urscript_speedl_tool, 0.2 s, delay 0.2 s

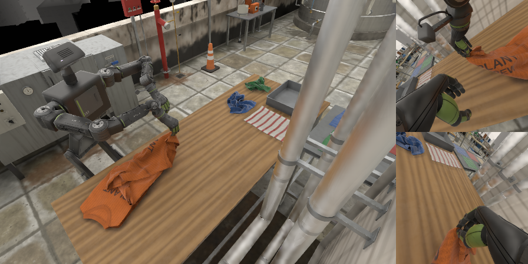R -189 913 982, -5 100 -1, 99 5 -14, 0, tips 18 48 121, 23 60 126, 4 53 124, -13 51 122, -28 52 109. L -280 891 1155, -1 100 -1, -80 0 59, 40, tips 15 -19 125, 21 -75 125, 4 -75 125, -12 -75 122, -27 -77 109. Base. Camera 1113, -3 68 73, 100 4 0

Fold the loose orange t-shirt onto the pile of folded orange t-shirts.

speedl(in_tool([-0.002, 0.001, 0.000, 0.00, 0.00, 0.00]), a=5) # right
rq_move(255) # right
set_thumb([0.000, 0.000, 0.000]) # right
set_index([0.000, 0.000, 0.000]) # right
set_middle([0.000, 0.000, 0.000]) # right
set_ring([0.000, 0.000, 0.000]) # right
set_little([0.000, 0.000, 0.000]) # right
speedl(in_tool([0.002, 0.000, -0.001, 0.00, 0.00, 0.00]), a=5) # left
rq_move(148) # left
set_thumb([0.000, 0.000, 0.000]) # left
set_index([0.000, 0.000, 0.000]) # left
set_middle([0.000, 0.000, 0.000]) # left
set_ring([0.000, 0.000, 0.000]) # left
set_little([0.000, 0.000, 0.000]) # left
set_base([0.018, 0.077, 0.00])
